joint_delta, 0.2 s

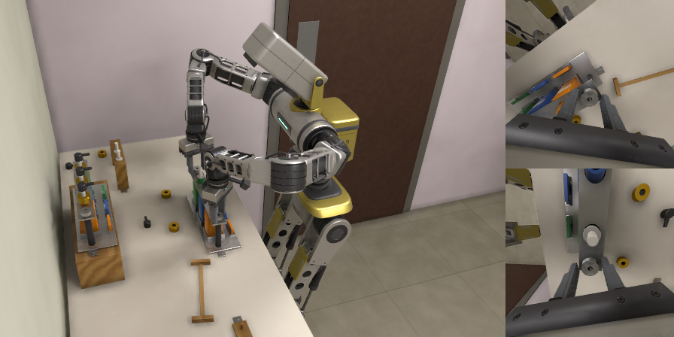R joints 109 37 -111 117 -80 75 -30, 375 -121 986, 0 0 -100, 96 27 0, 40. L joints 116 40 -119 118 102 -71 27, 376 148 986, 0 0 -100, 70 72 0, 40. Torso joints 437. Base. Camera 706 1324 1983, -29 -78 -56, -94 33 3

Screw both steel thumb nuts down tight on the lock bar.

R491502510497497509219500 L516493481500509514767500 B500500500
